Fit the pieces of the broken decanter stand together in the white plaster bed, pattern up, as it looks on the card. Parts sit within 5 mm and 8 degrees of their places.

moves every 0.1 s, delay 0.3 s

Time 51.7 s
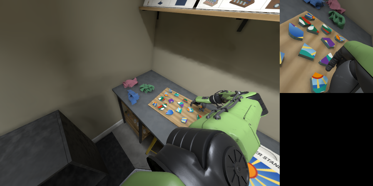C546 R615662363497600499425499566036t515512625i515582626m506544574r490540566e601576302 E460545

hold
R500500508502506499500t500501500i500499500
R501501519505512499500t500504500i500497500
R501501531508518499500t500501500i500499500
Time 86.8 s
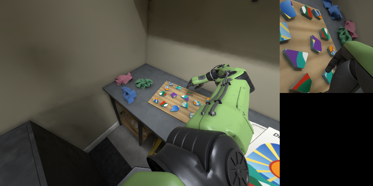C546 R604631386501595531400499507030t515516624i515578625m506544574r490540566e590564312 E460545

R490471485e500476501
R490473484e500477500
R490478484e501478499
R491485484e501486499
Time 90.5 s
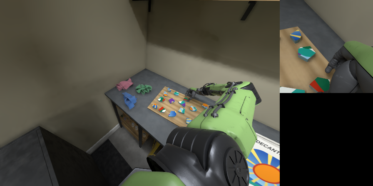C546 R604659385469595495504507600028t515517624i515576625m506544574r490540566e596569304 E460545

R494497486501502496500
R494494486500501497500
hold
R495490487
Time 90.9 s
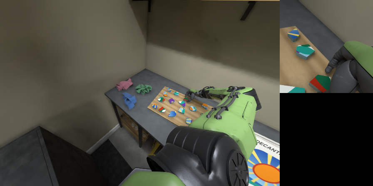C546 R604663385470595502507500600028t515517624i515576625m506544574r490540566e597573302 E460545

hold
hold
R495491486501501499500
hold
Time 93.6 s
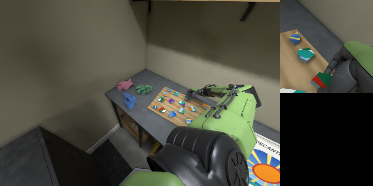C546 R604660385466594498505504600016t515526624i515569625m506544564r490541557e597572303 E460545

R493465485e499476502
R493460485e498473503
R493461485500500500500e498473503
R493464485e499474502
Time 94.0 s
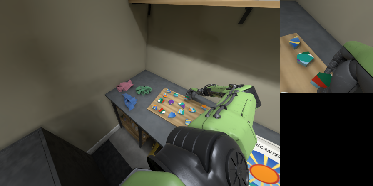C546 R605659385466594498505504600016t515526624i515569625m506545563r490542556e597573303 E460545

R493465484e499474502
R493466484e499475501
R493466484e499475501
R492467485e499475501
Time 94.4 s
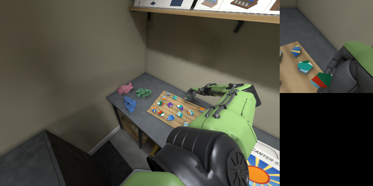C546 R605658385465594497504505600016t515526624i515569625m506545563r490542556e596572303 E460545

R492470485e500476500
R492478484e500484500
hold
R494490485
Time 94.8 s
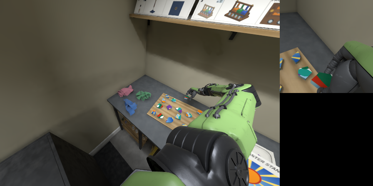C546 R605658385465594497505505600016t515526624i515569625m506545563r490542556e596572303 E460545

hold
hold
hold
B500500504
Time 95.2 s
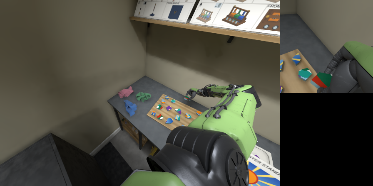C546 R604659385465594498505504600016t515526624i515569625m506545563r490542556e597572302 E460545

B500500517
B500500534
R491490487 B500500545
B500500543
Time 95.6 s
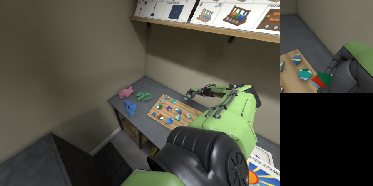C546 R604659385465594498505504600016t515526624i515569625m506545563r490542556e597572302 E460545

B500500529
B498500512
R498496493 B491500500
B481500497
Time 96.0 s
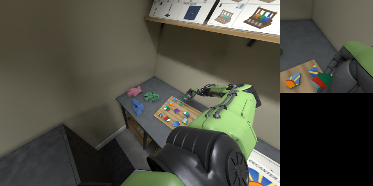C546 R604659386465594498505504600016t515526624i515569625m506545563r490542556e598572304 E460545

B470500498
B460500499
B451500499
R498497496501500500500 B444500499
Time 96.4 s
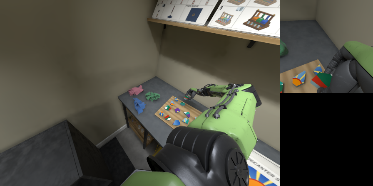C546 R605657386466594498505504600016t515526624i515569625m506545563r490542556e598571308 E460545

R497498498 B438500498
B433501499
B429500499
B428500501
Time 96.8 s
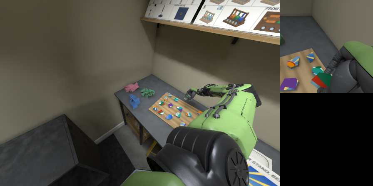C546 R604657387466594498505504600016t515526624i515569625m506545563r490542556e595572311 E460545

Rt502510497r500501500 B428500501
B429500499
B432500499
B437500499
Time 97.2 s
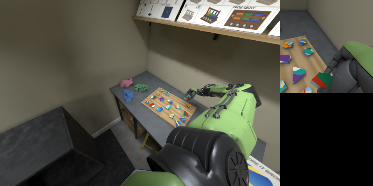C546 R604657387465594498505504600016t515526624i515569625m506545563r490542556e594572311 E460545

B444500500
B451500500
B460500500
B470500500
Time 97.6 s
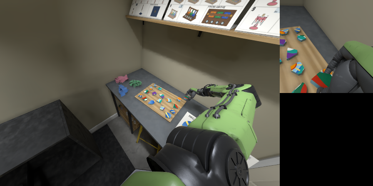C546 R604657387465594498505504600016t516526624i515569625m506545563r490543556e595572311 E460545

B480500500
B490500499
B497500491
B501500476
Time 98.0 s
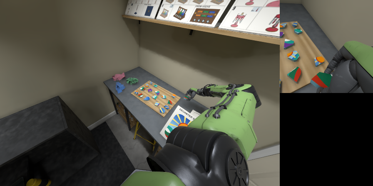C546 R604657387465594498505504600016t516526624i515569625m506545563r490543556e596572310 E460545

R500500498 B501500459
B500501453
B500501460
B500500478
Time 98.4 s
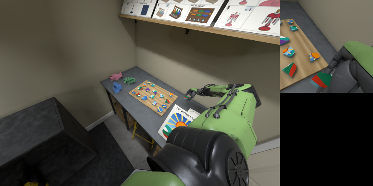C546 R605658386466594498505504600016t516526624i515569625m506545563r490543556e597571307 E460545

R488483479
R483484483
hold
hold
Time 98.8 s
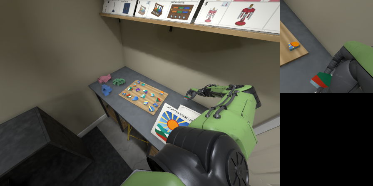C546 R603661385465594498505504600016t516526624i515569625m506545563r490543556e593572302 E460545

hold
Rt500510498
hold
hold
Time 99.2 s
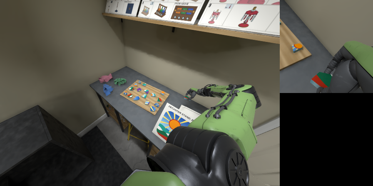C546 R605659385466594498505504600016t516526624i515569625m506545563r490543556e598572303 E460545

hold
hold
R497502478500503500500
R499515470499507499500
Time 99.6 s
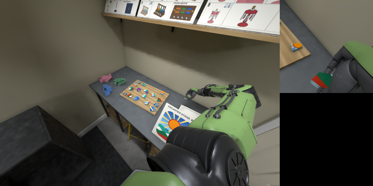C546 R605659385466594498505504600016t515526624i515569625m506545563r490543556e597572302 E460545

R500527460499511498500
R501533454499514497500
R503533451499515496500
R504528454499515495500
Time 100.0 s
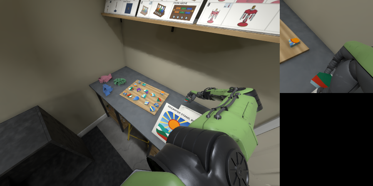C546 R605666381466594499511505599016t515526624i515569625m506545563r490543556e597574300 E460545

R503519460499513495500
R501511466499510496500
R499500475
hold
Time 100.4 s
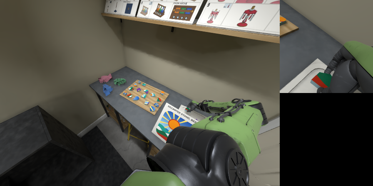C546 R609683368471596503532506595016t515526624i515569625m506545563r490543556e601581292 E460545

hold
hold
R498494486502502499500
R498499485503503499500
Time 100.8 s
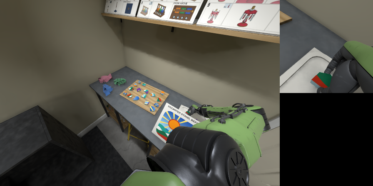C546 R610688363474596504538506592016t515526624i515569625m506545563r490543556e602584288 E460545

R498500484504502499500
R498499485503499500500
R497497486503498500500
R497494486
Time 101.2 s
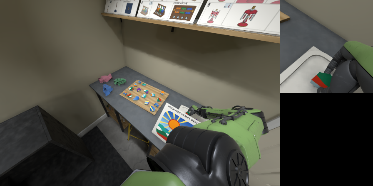C546 R610690363475597507540504592016t515526624i515569625m506545563r490543556e602586286 E460545

hold
hold
hold
R496490486t500505499i501495499
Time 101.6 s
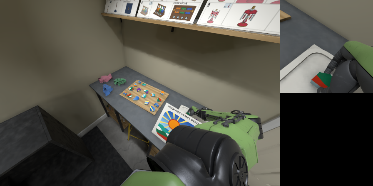C546 R610692363475596509538501592016t515526624i515569625m506545563r490543556e601591284 E460545

Rt500501500i500499500
Rt500498500i500502500
Rt500497500i500503500
Rt500496500i500504500
Rt500495500i500504500m500499503r500499502
Rt500495500m500499506r500498506
Rr500497507
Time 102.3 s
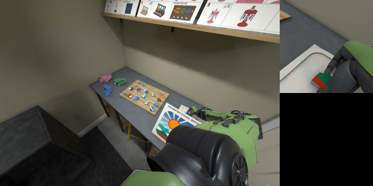C546 R610693363475596509538501592019t515524624i515572625m506545563r490543556e601591284 E460545

Rm500500506r500498506
Ri500501500m500500506r500499504
R497488486r500500503
R498484486499500499500
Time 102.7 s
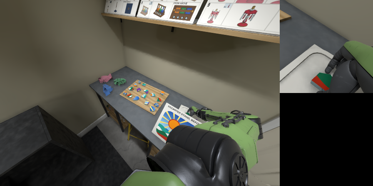C546 R610693363475596509538501592026t515518624i515575625m506543568r490541561e601591284 E460545

R498479487498500499500m500500501
R497475488496500498500
R496476488496500498500
hold
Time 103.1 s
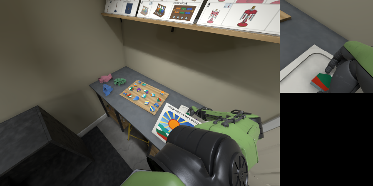C546 R610692363475597508539502592027t515518624i515576625m506543574r490540565e601590284 E460545

hold
hold
R498487488500495499500t500504500i500497500
R497485490500489497500i500496500
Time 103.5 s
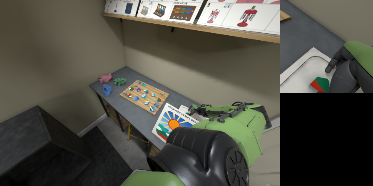C546 R610687363478597504539505592027t515518624i515576625m506543574r490540566e603582289 E460545

R497482493500482495500t500504500i500496500
R496480494500477494500t500504500i500496500
R496478494501474493500i500496500
R495478493501473493500t500503500i500496500
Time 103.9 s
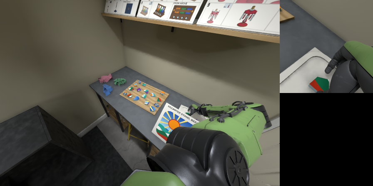C546 R610687363479598502532505595023t515520624i515574625m506543574r490540566e602582289 E460545

R494477493502473493500t500503500i500496500
R494476492503473493500t500503500i500496500
R494476491504473493500t500503500i500496500
R494476491504474493500t500503500i500496500
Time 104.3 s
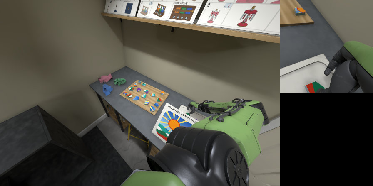C546 R610683366489599497498503600017t515524624i515570625m506543574r490540566e601580292 E460545

R494475491505474493500t500504500i500496500
R494475490505473493500i500496500
R494475489506473493500t500504500i500496500
R493475489506473494500t500503500i500496500
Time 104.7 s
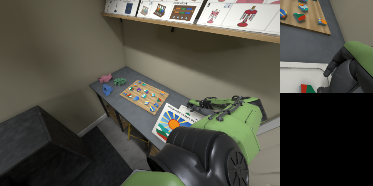C546 R610678368500600499461501592012t515527624i516565625m506543574r490540566e601579294 E460545

R493474489507474494500t500504500i500496500
R493474488508474494500t499504500i500496500
R493474488508474495500t500504500i501495500
R493474488509474495500t500504500i501495500
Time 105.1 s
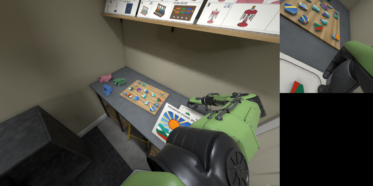C546 R611672369508599509429499570005t515532624i516561625m506543574r490540566e600577296 E460545

R492475487509476496500t500504500i501495500
R492477486508480497500t500504500i500495500
R492480486506484497500t500504500
R492483486504489498500t500504500
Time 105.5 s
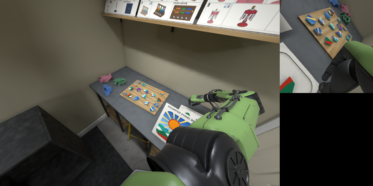C546 R611665370509597523408499539000t515536624i516555626m506543574r490540566e599575298 E460545

R491486487503494499500t500501499i500497499
R491489487t500506498i501492498m500500499r500500499
Rt501510496i502488496m500500497r500500497
Rt501512496i502487495
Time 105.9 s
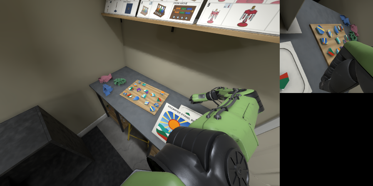C546 R611660370505594534401500516000t515539625i516552626m506543574r490540566e598574299 E460545

Ri502489496m500500497r500500497
R491495487t501513496m500500497r500500497e499501503
R491502487m500500497e499508503
R491510487t501511497i501491497m500500497r500500497e499516502
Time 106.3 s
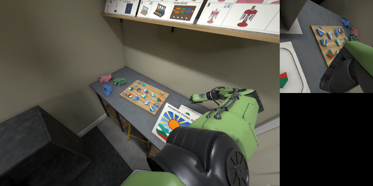C546 R611660371505594535401500514000t515539624i517549625m506543572r490540563e598574299 E460545

R492516487t501509497i501493497m500500497r500501497e499520501
R492520488t501508498i501494498r500501498e500522501
R492518488t501505499i500499500m500500501r500501501e500522501
R492516488t501505499i500499500m500500504r500500504e499521502
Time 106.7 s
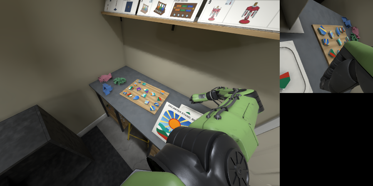C546 R611660371505594535401500514000t514540624i517550625m506543568r490540560e598574299 E460545

R493516488t501508498i501495498r500499504e499521502
R493516488t502514495i502488495m500501500r500500501e499521502
R493516488i502487495m500500497r500500497e499521502
R493514489m500500497e499520503
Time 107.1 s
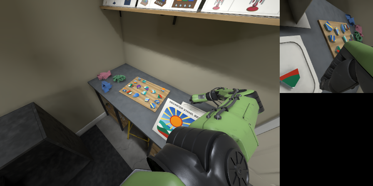C546 R611661370505593535401500515000t514540625i517551626m506543568r490541560e599575299 E460545

R492509489m500500497r500501497e498519504
R492501489m500500497r500501498e498510504
Rm500500497r500501498
R492491487500500499500m500501498r500501498
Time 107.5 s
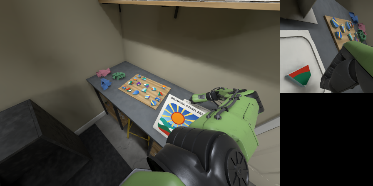C546 R611661370505593535401500515000t514542624i517551626m506544567r490541559e599575299 E460545

Rm500501498
Rm500501499
hold
R492495487502500500500t502510496i502489496m500500501r500500501
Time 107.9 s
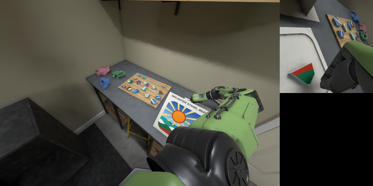C546 R611660371505594535401500514000t514542624i517551626m506544564r490542557e598574300 E460545

R492500486504500500500t501503498i500497498m500499505r500498504
R493503486505501499500t501496500i500504500m500500506r500498508
R493504487506501499500t501495500i499507500m500498508r500500507
R492501487m500499507r500499506
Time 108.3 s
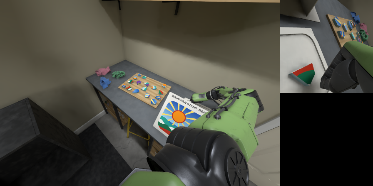C546 R611660371505593535401500514000t514542624i517551626m506545563r490543556e598574300 E460545

R492497486m500499504
R493494484499500500500i500501500m500500502
R493492483498500500500
R492491481496500500500
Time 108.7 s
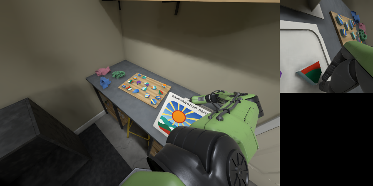C546 R611664370506591541401500515000t515537624i516557625m506543572r490541564e599578297 E460545

R491491480494500501500
R491491478493500501500
R491490477493500501500
R492490478494500501500
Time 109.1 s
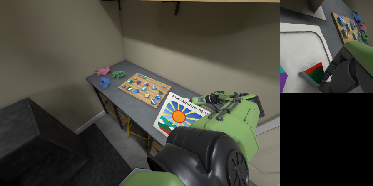C546 R611665368506592538401500514000t515536624i516558625m506543574r490540566e600577297 E460545

R492490479494500501500
R492491482
R492491486498500500500
R492491488
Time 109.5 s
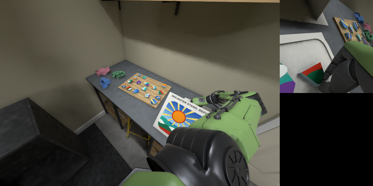C546 R611665363504596529401500514000t515536624i516558625m506543574r490540566e600575297 E460545

hold
hold
R492491486499500500500
R492491483498499500500
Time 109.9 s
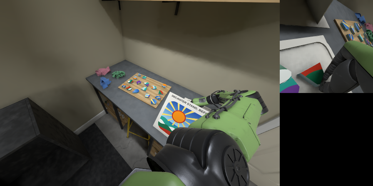C546 R610665361504597525401500514000t515536624i516558625m506543574r490540566e600574298 E460545

R493491479496499501500
R493490476494500501500
R493490473492501501500
R492490472491500501500
R492490473492500501500
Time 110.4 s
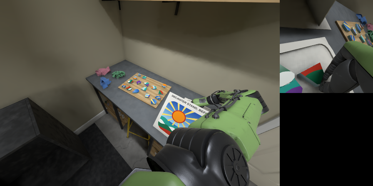C546 R610665359503597522401500513000t515536624i516558625m506543574r490540566e600574298 E460545

R492490474493500501500
R492491476494501501500
R492491479495501501500
R492491482497500500500
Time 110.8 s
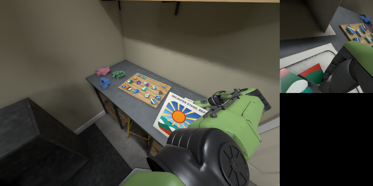C546 R611665352501599510401500514000t515536624i516558625m506543574r490540566e600572298 E460545

R492491485498500500500
R492491487
hold
R493490490
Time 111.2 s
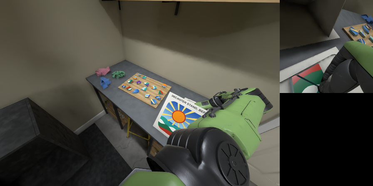C546 R611665347500600503401500514000t515536624i516558625m506543574r490540566e600571298 E460545

R493488492
R492482494498500500500
R492475494495500500500
R492476492495500500500
